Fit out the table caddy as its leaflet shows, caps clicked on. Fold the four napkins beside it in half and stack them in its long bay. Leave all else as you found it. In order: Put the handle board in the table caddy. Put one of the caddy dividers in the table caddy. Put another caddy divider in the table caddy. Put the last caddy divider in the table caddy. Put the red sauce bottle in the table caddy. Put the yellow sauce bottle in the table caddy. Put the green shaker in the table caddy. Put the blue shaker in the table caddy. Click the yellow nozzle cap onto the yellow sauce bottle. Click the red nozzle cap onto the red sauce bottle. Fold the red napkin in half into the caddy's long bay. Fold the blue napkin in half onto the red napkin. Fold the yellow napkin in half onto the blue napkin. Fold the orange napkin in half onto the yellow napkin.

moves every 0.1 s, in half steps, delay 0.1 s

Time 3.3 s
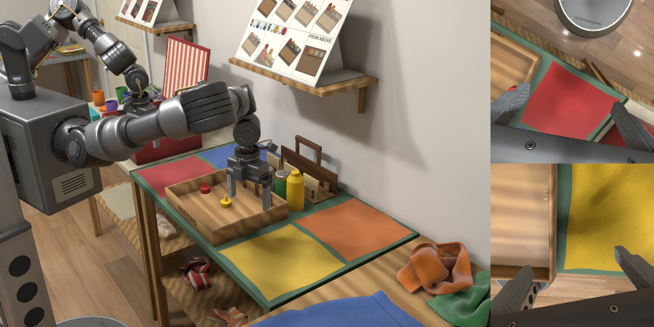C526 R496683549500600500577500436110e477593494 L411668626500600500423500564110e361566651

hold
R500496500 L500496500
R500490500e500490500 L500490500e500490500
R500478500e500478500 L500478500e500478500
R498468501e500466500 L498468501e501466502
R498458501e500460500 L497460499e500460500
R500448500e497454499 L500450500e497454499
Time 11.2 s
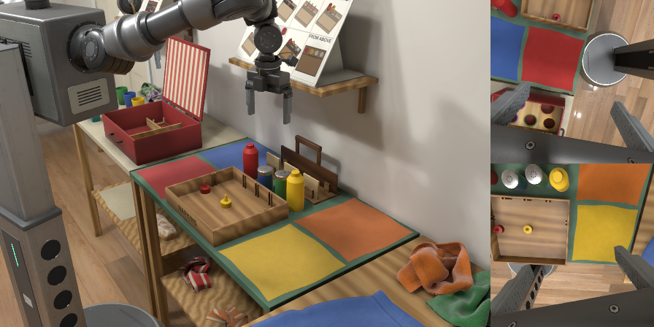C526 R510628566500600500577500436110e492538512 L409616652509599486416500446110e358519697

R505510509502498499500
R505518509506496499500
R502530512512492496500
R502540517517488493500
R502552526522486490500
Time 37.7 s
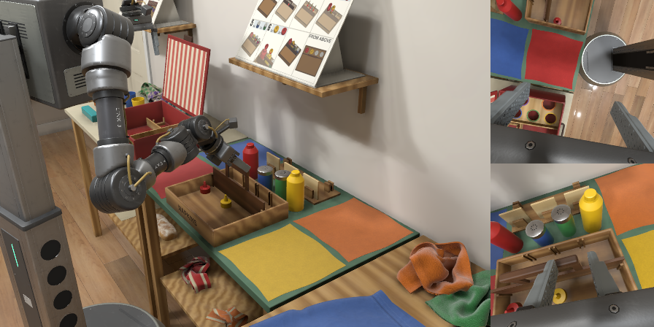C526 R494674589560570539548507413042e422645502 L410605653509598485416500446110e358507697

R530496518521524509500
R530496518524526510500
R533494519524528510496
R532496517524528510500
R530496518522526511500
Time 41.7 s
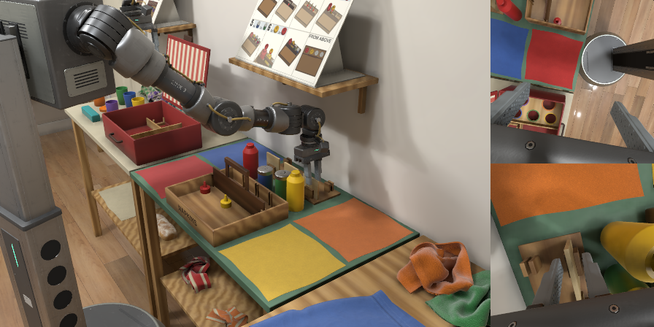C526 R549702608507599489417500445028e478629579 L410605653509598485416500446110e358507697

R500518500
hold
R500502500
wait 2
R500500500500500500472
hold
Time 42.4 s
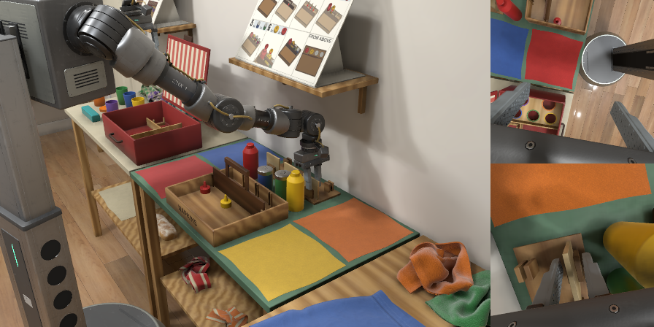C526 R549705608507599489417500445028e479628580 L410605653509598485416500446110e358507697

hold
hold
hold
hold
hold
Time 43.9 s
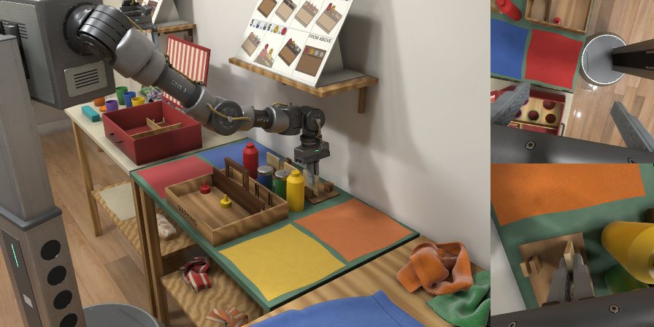C526 R549700608507599489417500445005e478629579 L410605653509598485416500446110e358507697

R500488500
R500488500
R499488498
R499488498
R500488500
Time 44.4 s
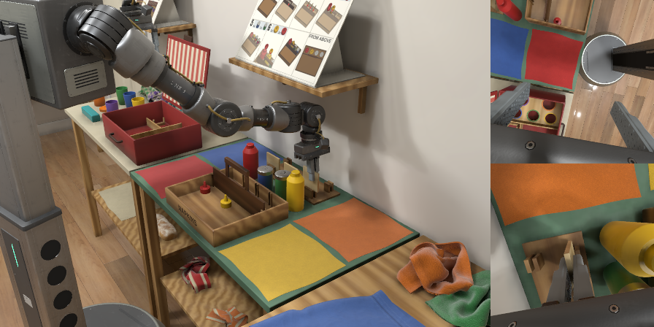C526 R549697608507599489417500445005e477630578 L410605653509598485416500446110e358507697

R500490500
hold
hold
hold
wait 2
R499498503e496498514
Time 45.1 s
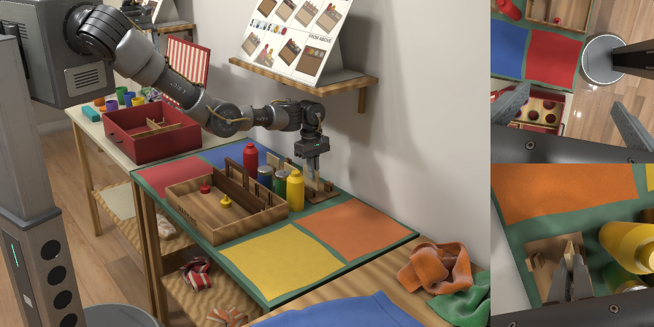C526 R549696608507599489417500445005e477630578 L410605653509598485416500446110e358507697

Re495494525
Re497490529
R500500500e500484530
Re504480534
Re506474537
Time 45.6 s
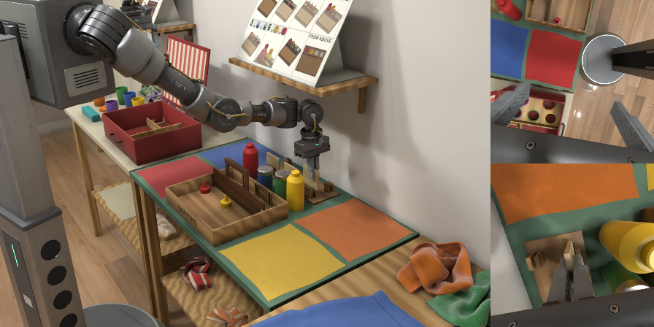C526 R549696608507599489417500445005e477627585 L410605653509598485416500446110e358507697

Re509468538
Re512462539
Re515458537
Re520452533
Re523448526
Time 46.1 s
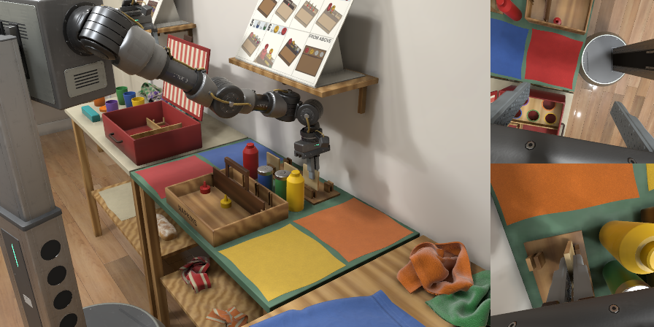C526 R549696608507599489417500445005e480618594 L410605653509598485416500446110e358507697

Re525446521
Re529448512
R500492504503498496500e508474511
R496488505505498493500e478514518
R500500500500500500500
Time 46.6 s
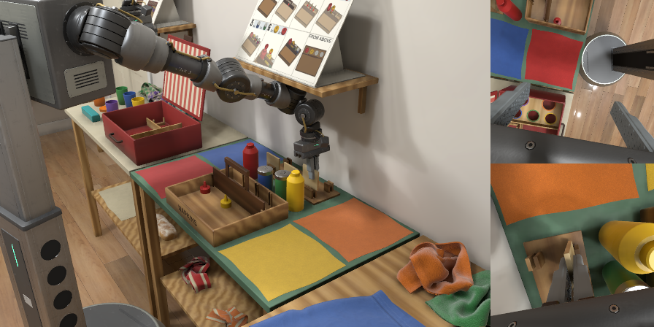C526 R549696608507599489417500445005e485609597 L410605653509598485416500446110e358508697

hold
hold
hold
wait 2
Re487522498
Re475544491
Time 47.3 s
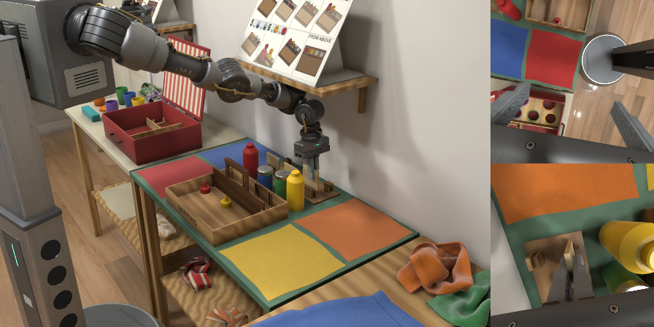C526 R549696608507599489417500445005e484610596 L410605653509598485416500446110e358507697

Re470556482
Re475554475
Re479552466
Re482546462
Re487540459
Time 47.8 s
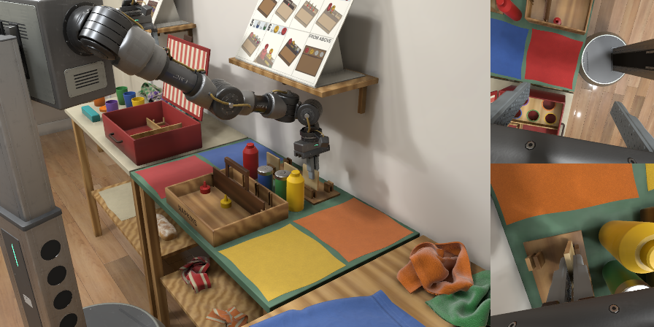C526 R549696608507599488417500445005e478623590 L410605653509598485416500446110e358507697

Re490534460
Re495524469
hold
hold
hold
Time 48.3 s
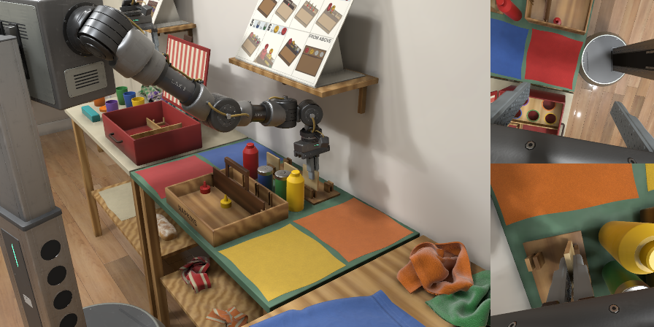C526 R549696608507599489417500445005e477628584 L410605653509598485416500446110e358508697

R498496501503500496500
R496492502506500490500
R494488501509498484500
R492484502512498480500
R488478504515498474500
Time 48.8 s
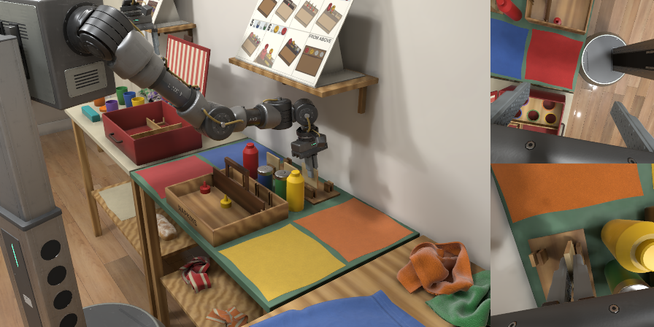C526 R548694608517598495418512444005e470636579 L410605653509598485416500446110e358508697

R487476505518500470500
R486474503519498467500
R487474505519496467500
R487476505516492466500
R489478506512488467500
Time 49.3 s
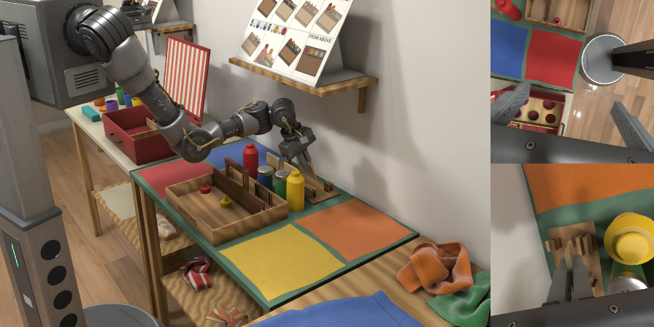C526 R544687610544589512427543446005e452649574 L410605653509598485416500446110e358508697

R489480506509486470500
R491482505508488473500
R493486504508492480500
R495490503504496486500e471508497
Re487504493
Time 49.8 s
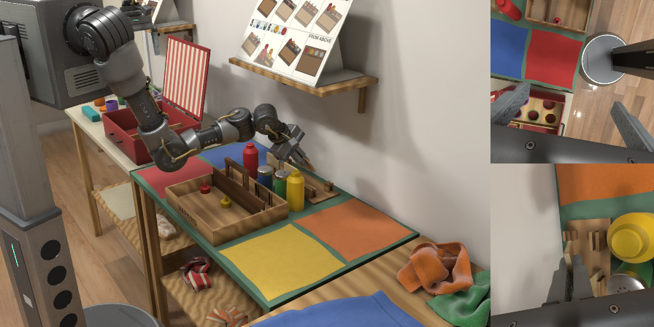C526 R542683611560577522443560444005e438653575 L410605653509598485416500446110e358507697

R499500498501498497500
hold
hold
hold
R501488502e504490498 L500490500e500490500
R500472500e504474498 L500474500e500474500
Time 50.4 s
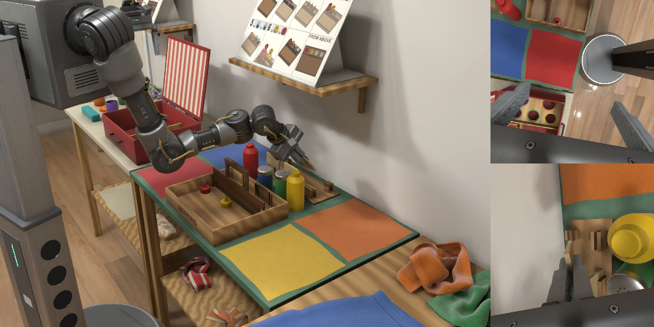C526 R542683610560576523444561444005e437653574 L410605653509598485416500446110e358507697

R500460500e502460499 L500460500e500460500
R497460499e498456501 L499458498e501458502
R497468499e498466501 L497468499e503468501
R500484500e500482500
Re500496500
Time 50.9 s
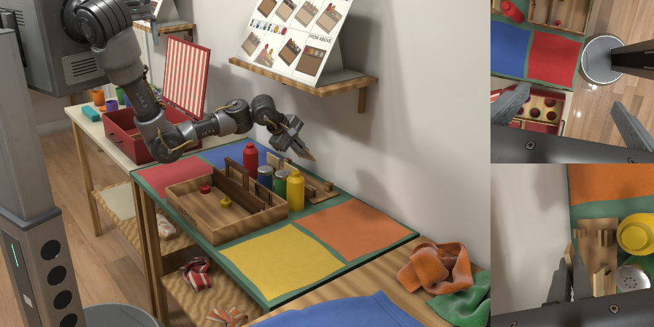C526 R542674610560576523444561444005e437644574 L410596653509598485416500446110e358499697

hold
L502498499
hold
hold
Re512506467
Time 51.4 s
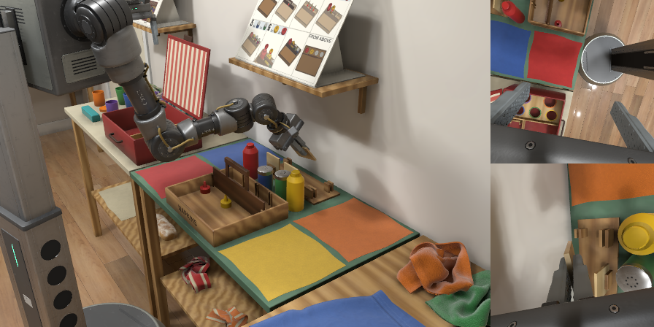C526 R542674611560576523444561444005e437645574 L410596653509598485416500446110e358499697

Re524508435
Re533506421
Re535498425
R499500498e538494430
R500498500500500500500e540488435
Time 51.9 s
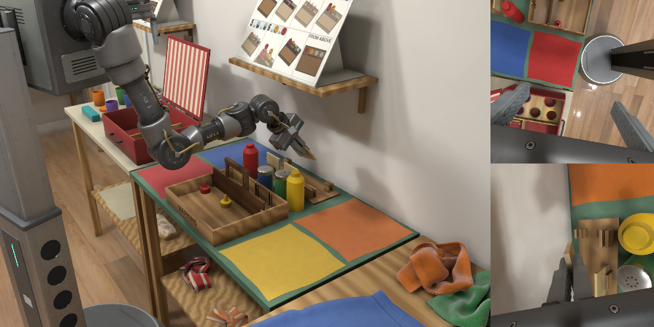C526 R542674610561576522444561444005e445645556 L410596653509598485416500446110e358499697

Re544484438
Re546478442
Re548476445
Re551470448
Re554466453
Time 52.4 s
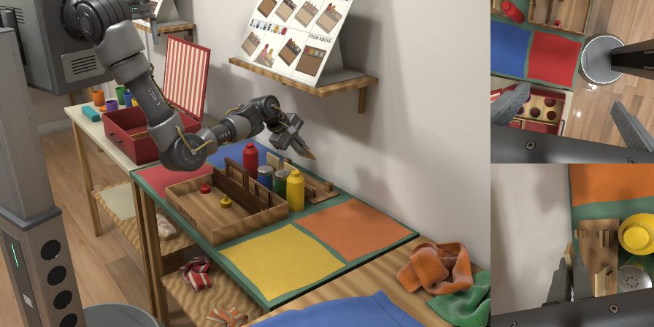C526 R542674611561576522444561443005e458639540 L410596653509598485416500446110e358499697

Re555460459
R497500499498498501500e544466468
R492500498496494502500e520482482
R484500495493488504500 L498500501
R476500493488482504500
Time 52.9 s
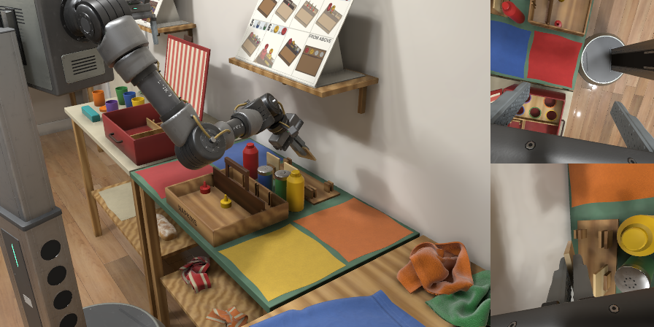C526 R541674610560577522445559441005e467633534 L410596653509598485416500446110e358499697

R469500489484476504500
R464500487481472503500
R460502485480470504500
R460504485478468505500e491508509
R463504486478468505500e497506515
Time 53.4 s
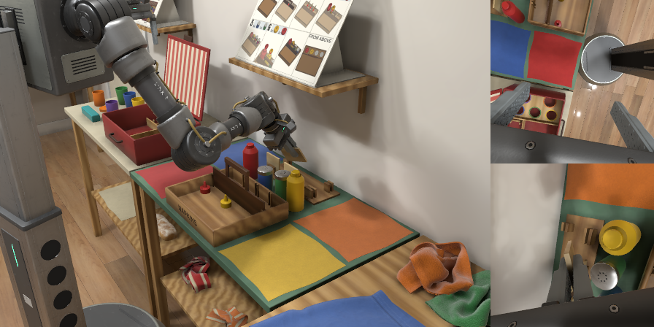C526 R532674607552582523460547421005e463635533 L410596653509598485416500446110e358499697

R472504490480468504500e502502517
R477504492482466505500e515492510
R479504491482466505500e525486505
R481504490481466503500e526484502
R481506490481466503500e534476496
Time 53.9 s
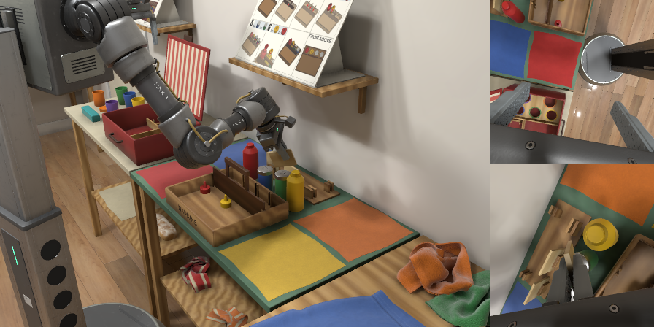C526 R525675604542588522485531406005e467633535 L410596653509598485416500446110e358499697

R480504492482466505500e544464485
R479506491482466505500e550454480
R480506488482464505500e548454479
R480506488484466504500e542458485
R477508487483466507500e540460490
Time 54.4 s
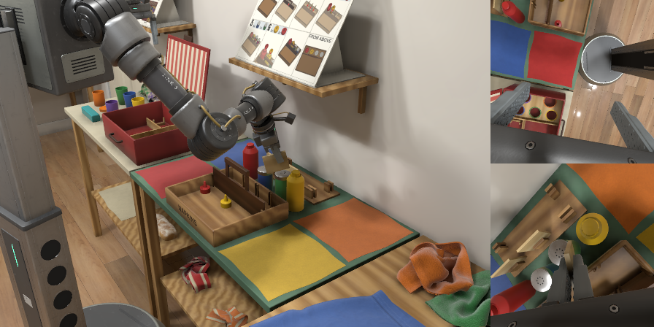C526 R520677601533592519515515402005e478622530 L410596653509598485416500446110e358499697

R474514485482466509500e539458493
R472518481482468514500e538458495
R469520480483468516500e536458499
R472520481484470513500e530462502
R475518484486474512500e525470505
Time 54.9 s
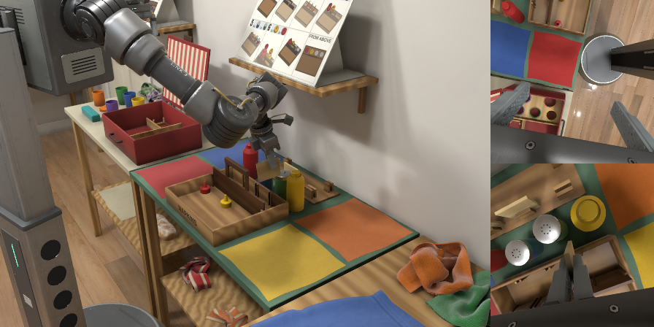C526 R513681597519597513543504410005e487612529 L410596653509598485416500446110e358499697

R482514487490480510500e518478508
R485508490492484506500e513484507
R492504493495490503500e507490505
hold
hold
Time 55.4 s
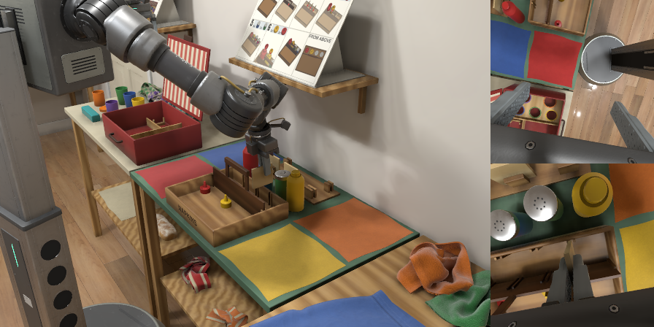C526 R509684594511599507555500417005e490608531 L410596653509598485416500446110e358499697

hold
R498500501
R498504501e504496500
R498508501e505492502
R500508500e505494502
R500510500501500502500e503496501
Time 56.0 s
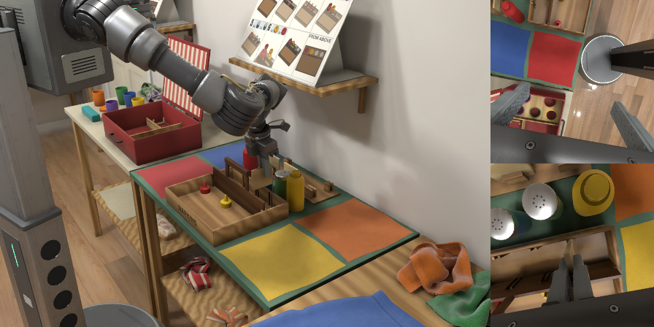C526 R509685594512599507555500417005e491607531 L410596653509598485416500446110e358499697

R500512500e503498501
R500512500e501498502
R497512499e501498502
R497510499
R496510497
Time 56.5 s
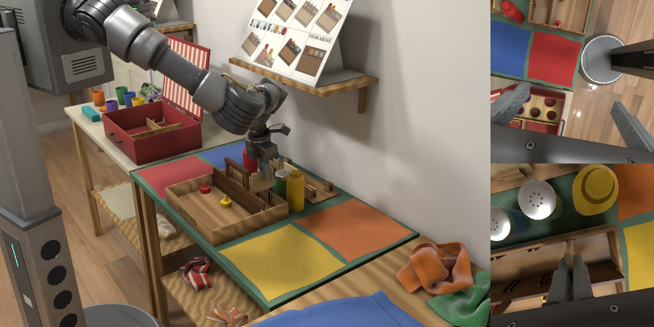C526 R509689594511599508555500417005e491607531 L410596653509598485416500446110e358499697

R495510496
R494510497e502496499
R496510497
R499510498
R499510498
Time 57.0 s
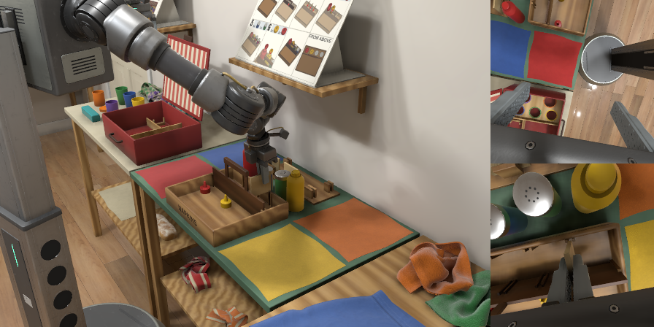C526 R508691594511599508555500416005e491607530 L410596653509598485416500446110e358499697

R497512499
R498512501
R498512501
R500510500
R500512500
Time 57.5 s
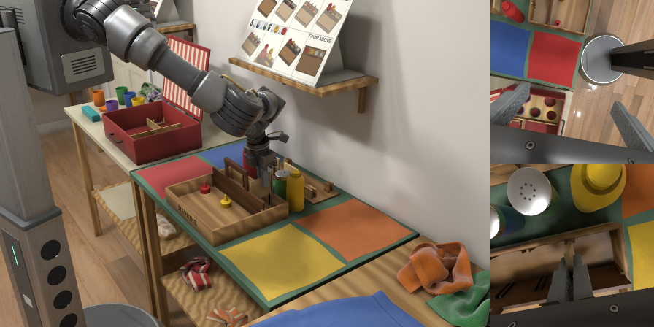C526 R508695593511599508555500417005e490608530 L410596653509598485416500446110e358499697

R500512500
R500512500
R500510500
R500510500
R498510501
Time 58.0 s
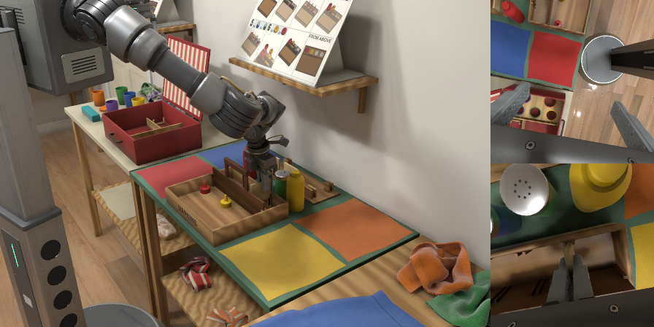C526 R508698593511599508555500417005e489610531 L410596653509598485416500446110e358499697

R498512501
R499512498
R499512498
R500510500
R500512500
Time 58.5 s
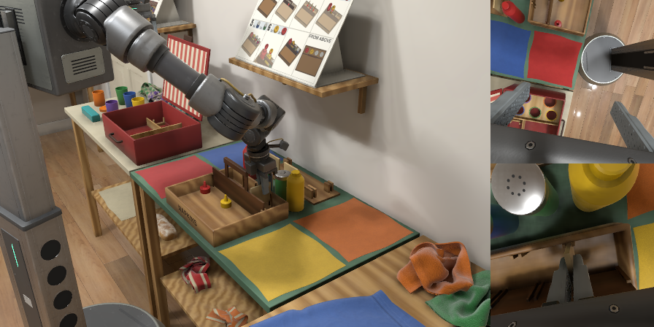C526 R508701593511599508555500416005e489611531 L410596653509598485416500446110e358499697

R500510500
R500512500
R500512500
R500512500
R500510500
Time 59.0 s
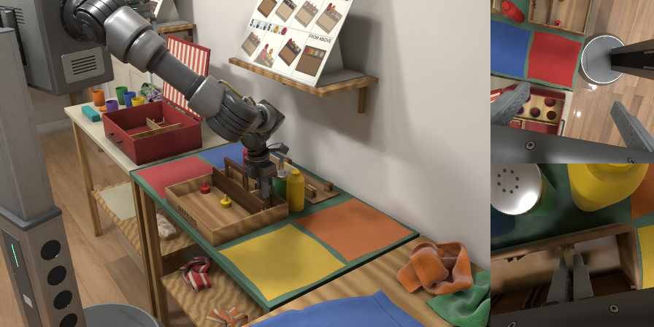C526 R508704593511599508555500417005e488612532 L410596653509598485416500446110e358499697

R500510500
R500510500
R500508500
R500500500
hold
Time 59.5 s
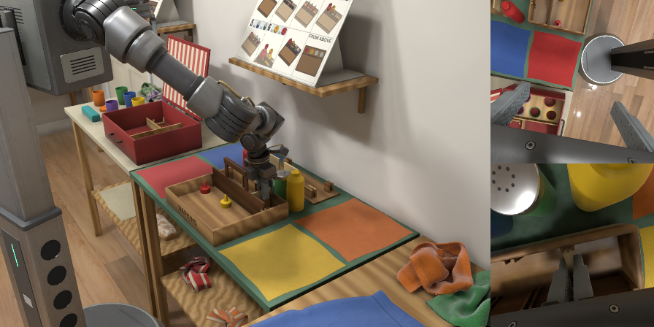C526 R508705594511599508555500416005e487613532 L410596653509598485416500446110e358499697

hold
hold
hold
hold
R500500500498500501519
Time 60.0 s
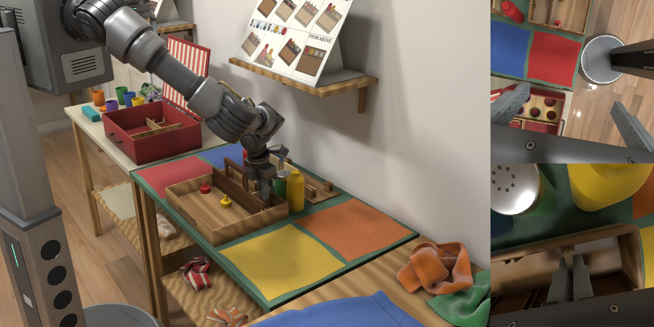C526 R508705594511599508555500416005e487613532 L410596653509598485416500446110e358499697

hold
hold
hold
hold
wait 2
R500474500500500500504
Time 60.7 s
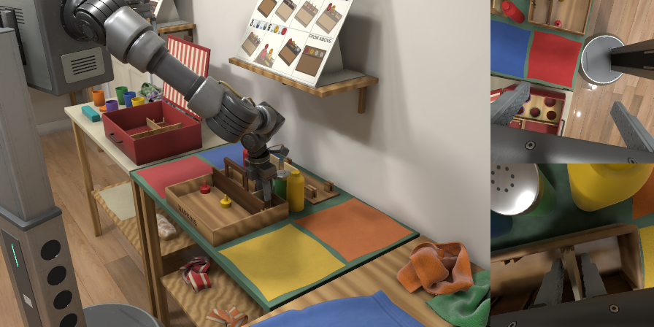C526 R508705593510599507555500417024e487613533 L410596653509598485416500446110e358499697

R501450502500500500508
R504436503
R501442502500500500500
R503460501
hold
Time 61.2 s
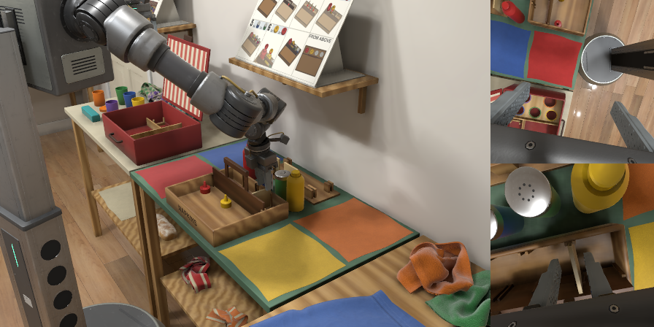C526 R509692594511599507555500416032e491608531 L410596653509598485416500446110e358499697

hold
hold
hold
hold
R501498506501496497500
R504496512501492493500
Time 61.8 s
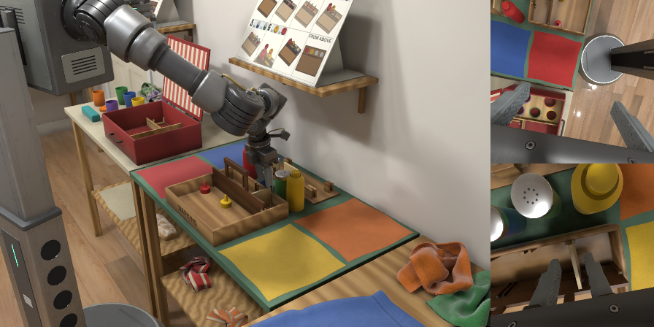C526 R509692594511599507555500417032e491608531 L410596653509598485416500446110e358499697

R509492520503486489500
R512490527504480486500
R516486534506474481500
R516486539506472477500
R516484539506470477500
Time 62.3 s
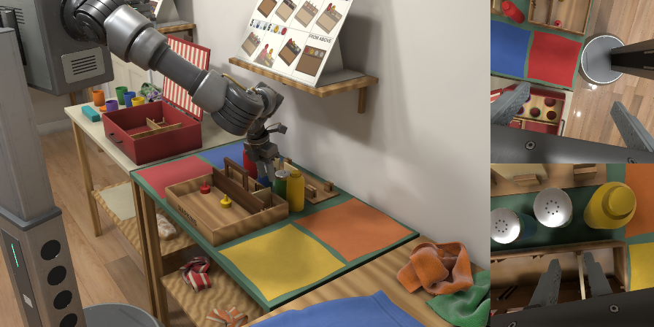C526 R512689601521597513568495427032e491608531 L410596653509598485416500446110e358499697

R517486541507474478500
R520488546511488483500
R521494548516506487500
R522498550520520491500
R522500550524528494500
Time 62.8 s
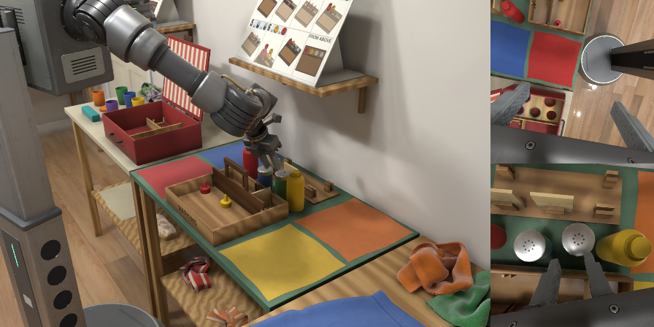C526 R517687612535591524574490433032e490610533 L410596653509598485416500446110e358499697

R522502550525530496500
R522500550525530496500
R523500551525530496500e488520524
R523500551525530496500
R523500551525530496500
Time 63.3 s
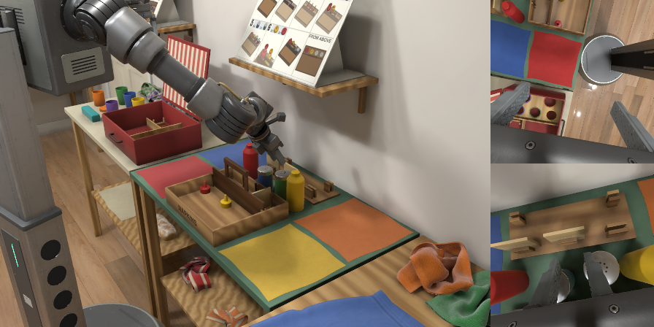C526 R523687625545583532553504415032e486616538 L410596653509598485416500446110e358498697

R521500548525530496500
R520498542522528495500
R517498536519522497500
R512498527514516497500
R510500519510512497500
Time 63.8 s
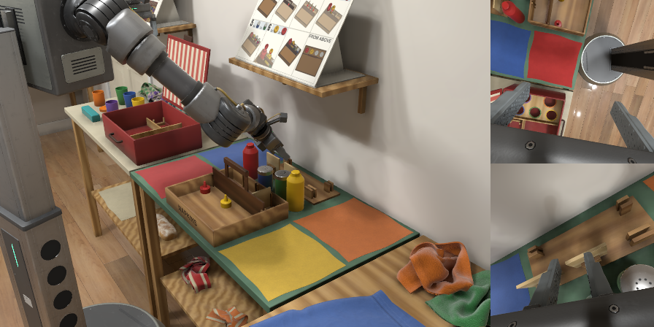C526 R528687636556575535532520407032e482621545 L410596653509598485416500446110e358499697

R503500510
hold
hold
hold
R500500500501504502500
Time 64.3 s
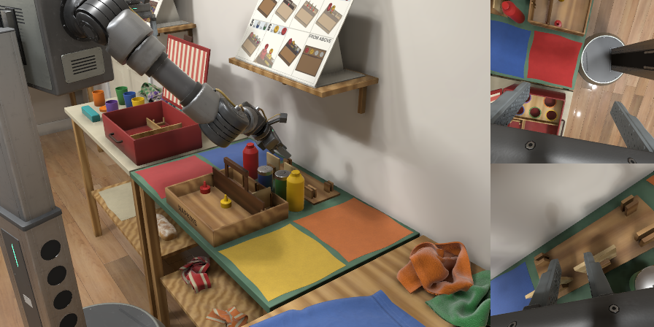C526 R529687638558573535529522407032e482622547 L410596653509598485416500446110e358499697

R500500500505510504500
R499500498506516508500
R501502497509522509500
R502502499511528512500e489512513
R501502497512532514500
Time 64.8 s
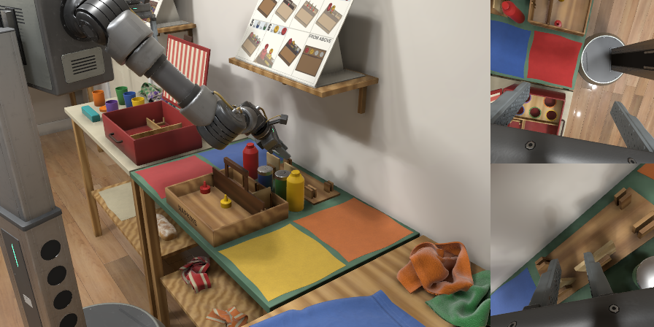C526 R529688638558575531512530405032e479625548 L410596653509598485416500446110e358499697

R499500498512534514500
R498504496512534514500
R498502496514534513500
R500502496514534513500
R499502498515534515500
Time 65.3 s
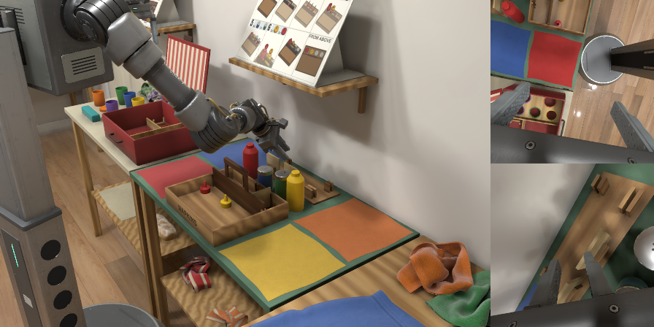C526 R529688637556580523479540411032e473630553 L410596653509598485416500446110e358499697

R499502498512532514500
R499502498512532514500
R499502498512534514500
R498502496514534513500
R498502496514534513500
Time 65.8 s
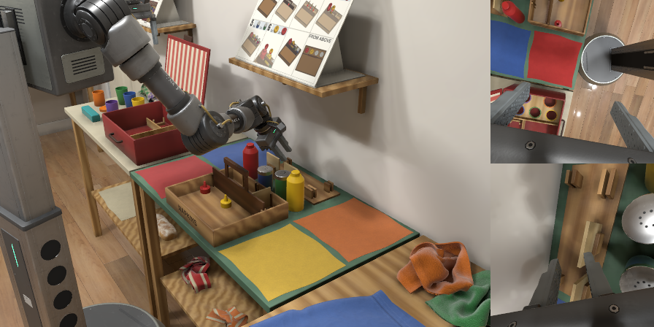C526 R529689637551584516449545427032e467634558 L410596653509598485416500446110e358499697

R498502496512534514500e484508522
R497502499512534514500
R501502497510530515500
R503506496505526518500
R510510490494516523500
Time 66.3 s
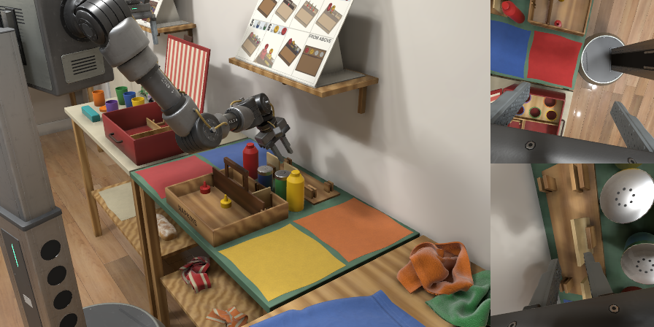C526 R529690636543590511425542449032e463636565 L410596653509598485416500446110e358499697

R515516485484504529500
R517518484478500532500
R515518485478498532500
R515514485481498528500
R513512486485498526500
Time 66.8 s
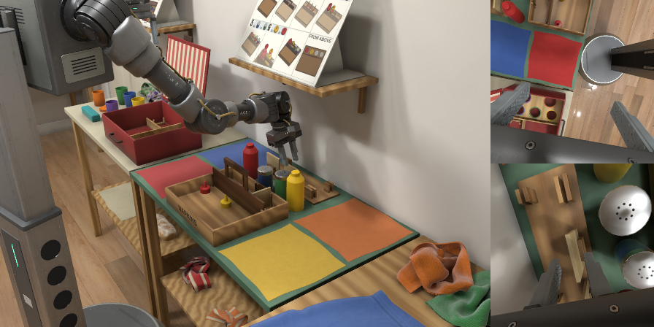C526 R533694632518598495417512446032e470627581 L410596653509598485416500446110e358499697

R509508491488500520500
R505504493490500512500
hold
R501498497498500501500
hold
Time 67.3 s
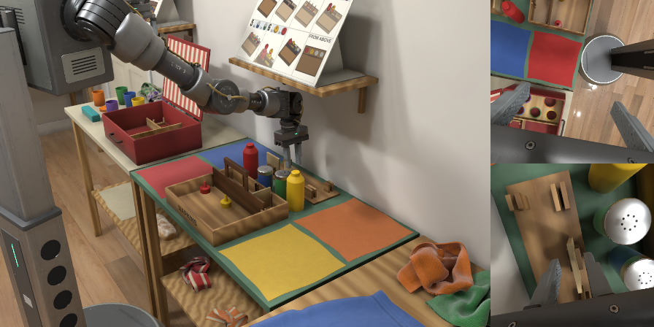C526 R534696630507599488416500445032e476618587 L410596653509598485416500446110e358499697

R500500500
hold
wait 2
R500510500e504506500 L500510500e500510500
R500526500e504522500 L500526500e500526500
R500540500e502538499 L500540500e500540500
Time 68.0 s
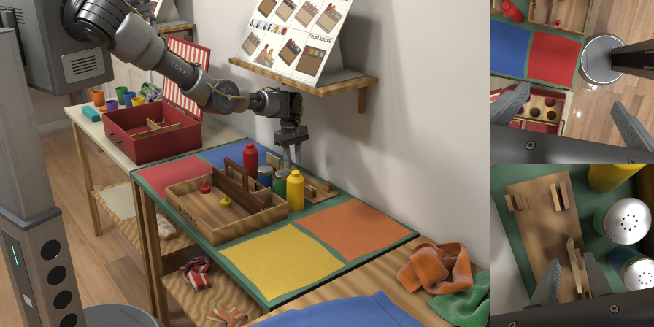C526 R534697630508599488416500445032e476620588 L410597653509598485416500446110e358501697

R501540502e500544500 L500540500e497542499
R500530500e500536500 L500532500e497532499
R500514500e500518500 Le500516500
hold
hold
